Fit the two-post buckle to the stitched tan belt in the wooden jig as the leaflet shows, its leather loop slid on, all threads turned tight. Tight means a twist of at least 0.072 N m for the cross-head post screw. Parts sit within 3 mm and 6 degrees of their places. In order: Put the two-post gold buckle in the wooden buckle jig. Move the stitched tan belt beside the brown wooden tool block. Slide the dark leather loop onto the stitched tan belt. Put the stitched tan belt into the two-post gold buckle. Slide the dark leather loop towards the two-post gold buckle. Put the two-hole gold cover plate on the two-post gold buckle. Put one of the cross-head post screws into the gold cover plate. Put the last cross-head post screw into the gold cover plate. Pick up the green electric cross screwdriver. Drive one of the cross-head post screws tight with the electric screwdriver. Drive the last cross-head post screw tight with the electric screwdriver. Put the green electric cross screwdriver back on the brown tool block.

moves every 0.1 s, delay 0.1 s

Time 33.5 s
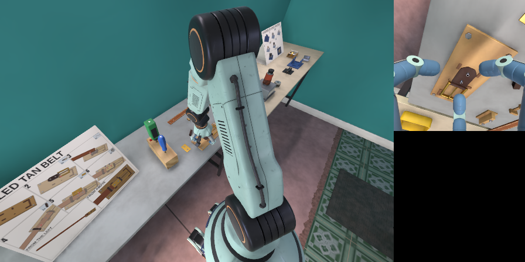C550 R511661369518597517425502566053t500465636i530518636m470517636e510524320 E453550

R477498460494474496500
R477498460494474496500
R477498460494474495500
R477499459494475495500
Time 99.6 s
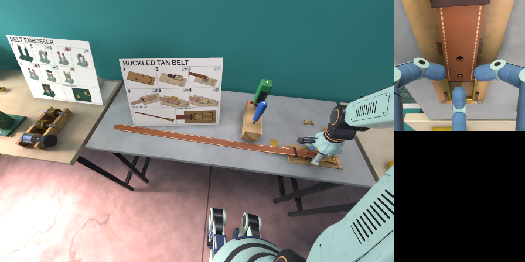C557 R629645315525597496563487577030t500473633i522515633m486508629e577521272 E509557

hold
R500500500
hold
hold
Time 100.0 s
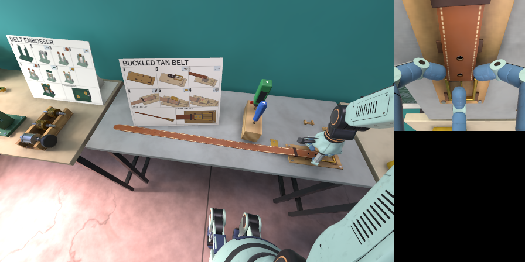C557 R629645314525597496563487577030t500473633i523515633m486508629e577521271 E509557

hold
hold
hold
R501501500
R502501500
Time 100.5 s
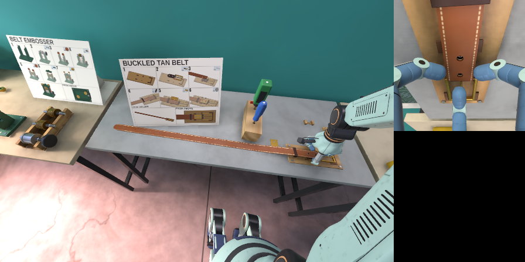C557 R629645314525597496563487577030t500473633i523515633m486508629e577521272 E509557

R502501500
R502502500
hold
R502503500
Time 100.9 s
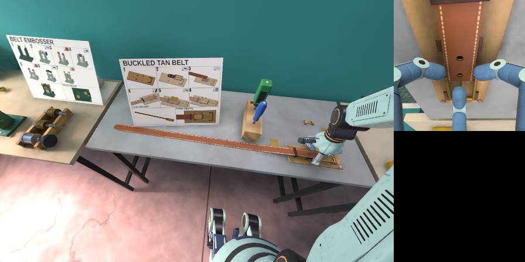C557 R630645315525597496563487577031t500473633i523515633m486508629e578521272 E509557

hold
R500500500
R501501500
hold
hold
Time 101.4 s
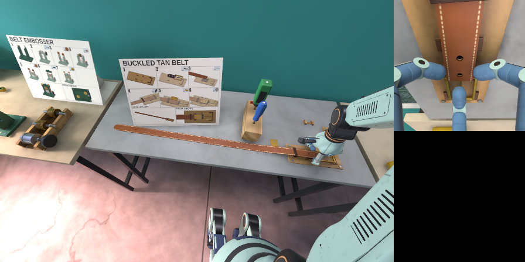C557 R630645314525597496563487577031t500473633i523515633m486508629e578521272 E509557

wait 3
R501502501
R500503501
hold
R500504500
R501504500
